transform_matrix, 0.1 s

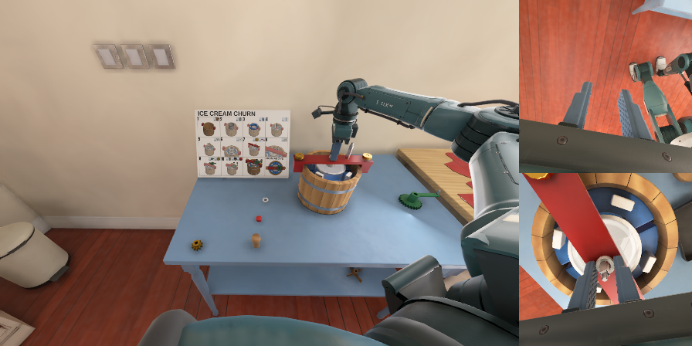R 505 -483 204, -1 -1 -100, 78 -63 0, 22. L 387 331 331, 0 0 -100, -44 -90 0, 34. Base. Head -23 39. Camera 108 -34 559, 72 -30 -63, -39 -92 0
right matrix: 0.631 0.776 -0.010 0.505 0.776 -0.631 -0.009 -0.483 -0.013 -0.002 -1.000 0.204; gripper: 0.022
left matrix: 0.899 -0.438 -0.001 0.387 -0.438 -0.899 0.001 0.331 -0.002 -0.001 -1.000 0.331; gripper: 0.034
base: 0.000 0.000 0.000
head: -0.401 0.680

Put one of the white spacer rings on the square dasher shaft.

right matrix: 0.631 0.776 -0.008 0.505 0.776 -0.631 -0.008 -0.483 -0.012 -0.001 -1.000 0.200; gripper: 0.011
head: -0.400 0.680
